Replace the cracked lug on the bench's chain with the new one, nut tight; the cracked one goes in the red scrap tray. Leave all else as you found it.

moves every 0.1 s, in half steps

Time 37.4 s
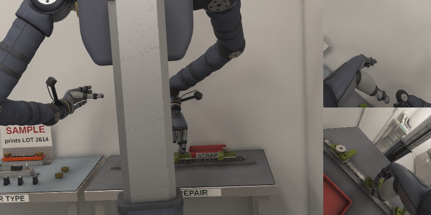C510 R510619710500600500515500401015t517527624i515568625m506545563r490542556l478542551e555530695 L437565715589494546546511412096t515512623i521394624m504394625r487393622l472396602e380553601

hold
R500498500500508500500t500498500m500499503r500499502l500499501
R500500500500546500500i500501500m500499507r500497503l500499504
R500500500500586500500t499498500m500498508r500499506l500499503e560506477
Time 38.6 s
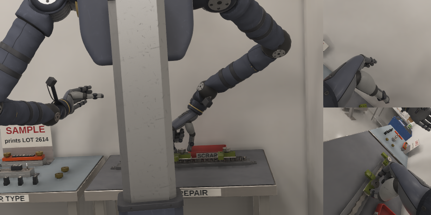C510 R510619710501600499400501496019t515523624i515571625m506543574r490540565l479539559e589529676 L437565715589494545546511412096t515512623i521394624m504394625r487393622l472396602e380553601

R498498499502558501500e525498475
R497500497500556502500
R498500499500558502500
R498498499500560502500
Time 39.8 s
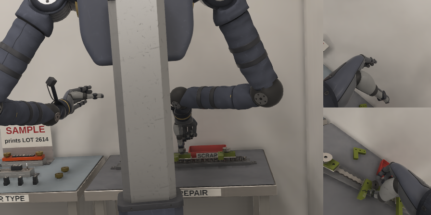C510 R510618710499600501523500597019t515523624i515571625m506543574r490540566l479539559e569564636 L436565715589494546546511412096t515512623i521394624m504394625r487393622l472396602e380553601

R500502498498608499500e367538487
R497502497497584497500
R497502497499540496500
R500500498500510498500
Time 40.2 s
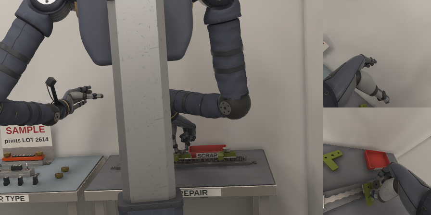C510 R510619710499600501573500569019t515523624i515571625m506543574r490540566l479539559e549569634 L436565715589494546546511412096t515512623i521394624m504394625r487393622l472396602e380553601

R501500498
Rt500504500i500495500
hold
Ri500495500
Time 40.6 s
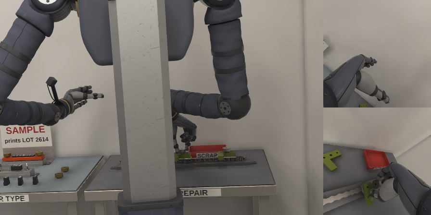C510 R510619710500600501574500568016t515525624i515569625m506543574r490540566l479539559e548569634 L437565715589494546546511412096t515512623i521394624m504394625r487393622l472396602e380553601

Rt500503500i500495500
Rt500503500
Rt500501500i500499500
R500500500500476500500t500506499i501493498m500500499
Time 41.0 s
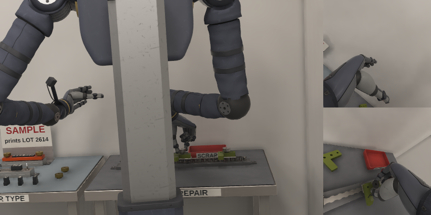C510 R510619710500600500574500568013t515527624i515566626m506543574r490540566l479539559e548569634 L436565715589494546546511412096t515512623i521394624m504394625r487393622l472396602e380553601

R500500502500432500500t501514496i502485495m500500497r500500497l500500497e583484502
R500500502500402500500t502519494i504480493
R502500500500394500500m500500497l501500497e625456523
R502500500500392502500t501519494i503481494m500500497r500500497l501501498
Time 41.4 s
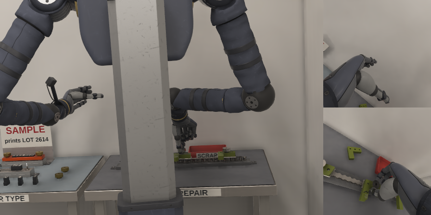C510 R510619710501600500518499598010t516528624i516564625m506543571r491540563l479539557e570563637 L436565715589494545546511412096t515512623i521394624m504394625r487393622l472396602e380553601

R500500500499392502500t501519494m500500497l501501498
R498500500498392500500m500500497r500500497l500500498
R500500500498392500500m500500497r500500497l500500498e578410590
R502500500499402502500
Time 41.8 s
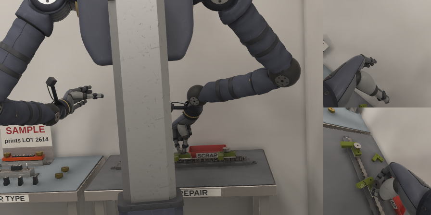C510 R509619709501600500449501586010t516528624i515564625m507544568r491540560l479540555e590547651 L436565715589494546546511412096t515512623i521394624m504394625r487393622l472396602e380553601

R502500501499420502500m500500497r499501498l500501498
R500498502499434502500
R500498500499438502500t501518495i503482494m500500497r499501498l500501498
R502500501500440500500
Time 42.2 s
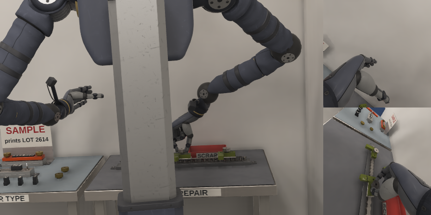C510 R509619709500600500409500543010t516528624i515564625m507544565r490540558l479541552e593532669 L437565715589494546546511412096t515512623i521394624m504394625r487393622l472396602e380553601

R503500503500442500500
R503500503500444500500t500516495i503483494m500502499r500502499l500501499
R502500501500436500500t499515496i503484495e473512517
R500500502498418500500
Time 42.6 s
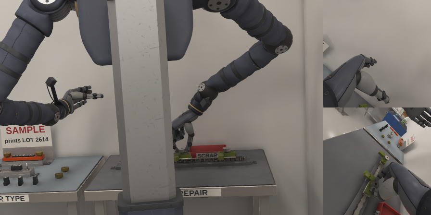C510 R510619709500600501400500500011t517529624i515564625m507545563r490542556l478542551e589528677 L436565715589494546546511412096t515512623i521394624m504394625r487393622l472396602e380553601

R500500502498402500500t498515495r500501500
R500500502500394500500
R499500502500392498500
R499500502500392498500t500516495i503482494
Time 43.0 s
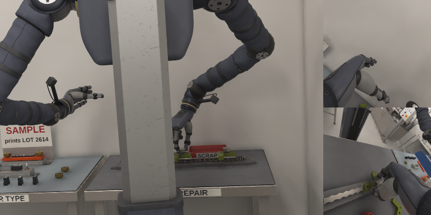C510 R510619709499600501434500425011t516529624i516564625m507546563r490543556l478542551e574531686 L437565715589494546546511412096t515512623i521394624m504394625r487393622l472396602e380553601

R499498502500392498500t500518495i503480493
R499498502500392498500e412490542
R499500502500404498500t500512497i501487496
R499498502500442498500t500503499i500497499
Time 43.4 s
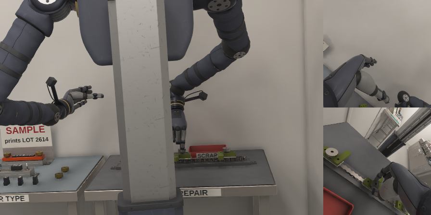C510 R510619709499600500506500400011t516529624i516565626m507546563r490543556l478542551e557530694 L436565715589494546546511412096t515512623i521394624m504394625r487393622l472396602e380553601

R499498502501478498500t500499500i500501500
R500500500501494498500t499497500i500502500
R500500500t499496500i500503500
Rt500496500
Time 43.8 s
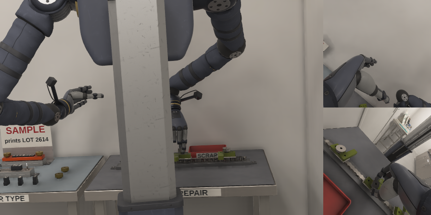C510 R510619710500600500516500401015t516526624i516568626m507546563r490543556l478542551e555530695 L437565715589494546546511412096t515512623i521394624m504394625r487393622l472396602e380553601

Rt500498500i501502500
R500500500500514500500t500499500i500502500m500499504r500498502l500499501
R500500500500554500500t499499500m500499506r500499504l501498505
R502500500500592500500i499501500r500497505l500498504e564506476
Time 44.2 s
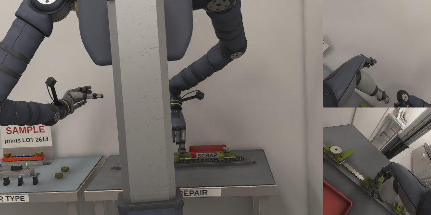C510 R509619710500600501506501400018t516524624i516570626m507545565r490542557l478542551e558530693 L436565715589494546546511412096t515512623i521394624m504394625r487393622l472396602e380553601

R504500499500606500500m500500506r500499506l501498504
R502500500500608502500m500500505l500499504
R500500498500608502500m500499505r500500504l501499504e589502451
R500498498500608502500l500500503
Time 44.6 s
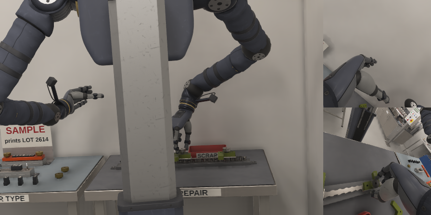C510 R510619710501600501433501426019t515524624i516571626m507544572r490540563l478539557e576531685 L437565716589494545546511412096t515512623i521394624m504394625r487393622l472396602e380553601

R500500498500604502500r500500502
R502500500500598502500e562486458
R502500500500582502500
R500498498500566502500
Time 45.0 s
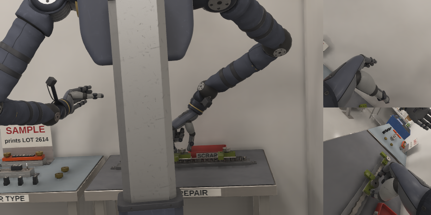C510 R510619710501600500400501499018t515524624i516571626m507543574r490540566l478539559e589529676 L437565715589494545546511412096t515512623i521394624m504394625r487393622l472396602e380553601

R499500496500558502500e524504471
R498500499500556502500
R498500499500558500500
R498498499500560500500
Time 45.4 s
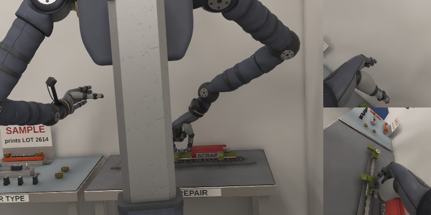C510 R510619710500600500407500536018t515524624i516571626m507543574r490540566l478539559e593533668 L436565716589494546546511412096t515512623i521394624m504394625r487393622l472396602e380553601

R502500500500564500500
R500502502502576500500
R500502502501594498500
R502500501501608498500
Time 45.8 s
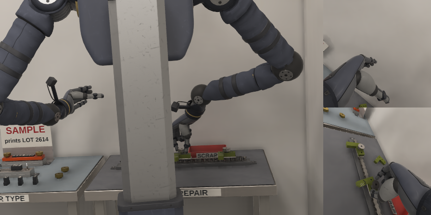C510 R509619710499600499447500585018t515524624i516571626m507543574r490540566l478539559e589548650 L437565715589494545546511412096t515512623i521394624m504394625r487393622l472396602e380553601

R502500500501610498500
R500500500500610498500e395574441
R500502500500610498500
R500502500500610498500e372550474
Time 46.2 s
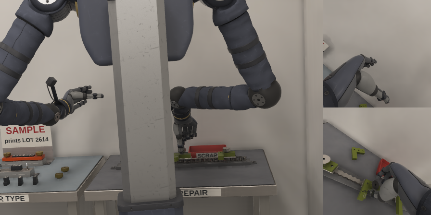C510 R510618710499600500517500599018t515524624i516571626m507543574r490540566l478539559e568564636 L436565715589494546546511412096t515512623i521394624m504394625r487393622l472396602e380553601

R500502498500608498500
R497500497499576496500
R495500495497532497500
hold
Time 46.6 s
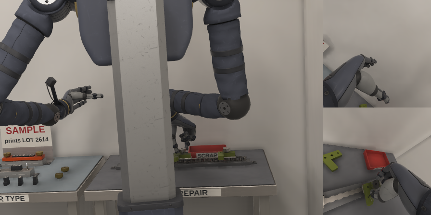C510 R510619710500600501573500568019t515523624i516571626m507543574r490540566l478539559e548569634 L436565715589494546546511412096t515512623i521394624m504394625r487393622l472396602e380553601

Rt500501500i499497499
Rt500504500i499494499
hold
Rt500504500i500496500
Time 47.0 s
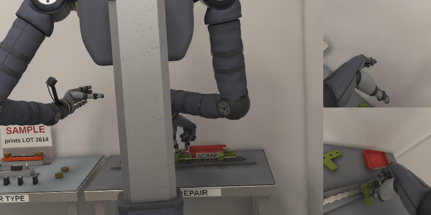C510 R510619710500600500574500567014t515526624i515566625m507543574r490540566l478539559e548569634 L437565715589494546546511412096t515512623i521394624m504394625r487393622l472396602e380553601

R500500500t500503500i500499500
Rt500504500i500501500
Rt501504499i501495499
Rt501511497i502487497m500500497r500500497l501500498
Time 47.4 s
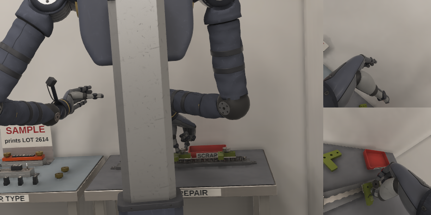C510 R510619710500600500574500567013t515527624i515567625m507543574r490540566l478539559e548569634 L436565715589494546546511412096t515512623i521394624m504394625r487393622l472396602e380553601

R500500500500498500500t502519494i503481494
R500500502500470500500m500500497r500500497l501501497
R500500502500432500500t501519494i503482494m500500497r500500497e585484502
R500500500500412502500m500500497r500500497l501500498
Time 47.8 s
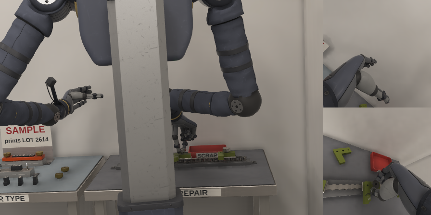C510 R510619710501600500555500584010t515529624i515564625m507543570r490540562l479540556e557568634 L436565715589494546546511412096t515512623i521394624m504394625r487393622l472396602e380553601

R500500500500406502500t502519494m500500497l500500498e614460519
R500500502500404502500m500500497r500500497l500500498
R500500502500404502500
R500500500500406500500m500500497r500501497l500501498
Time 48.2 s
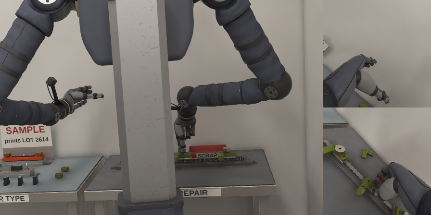C510 R510619710501600500477500597010t516529624i516564625m507544566r490540559l479540554e580558640 L437565715589494546546511412096t515512623i521394624m504394625r487393622l472396602e380553601

R500500500500406500500e577426570
R500500500499408502500
R500500500499410502500m500501498r499501499l500501498
R500500500499420502500
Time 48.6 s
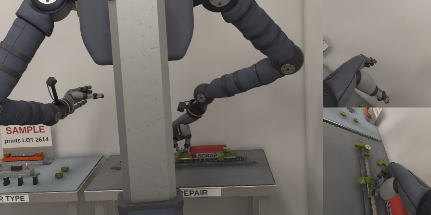C510 R510619709501600501420500560010t515529624i516564625m507544564r490541557l478541552e593541657 L437565715589494546546511412096t515512623i521394624m504394625r487393622l472396602e380553601

R500500502499432502500
R500500502498440500500r500501499
R502500501498444500500
R502500501498444500500e482472546
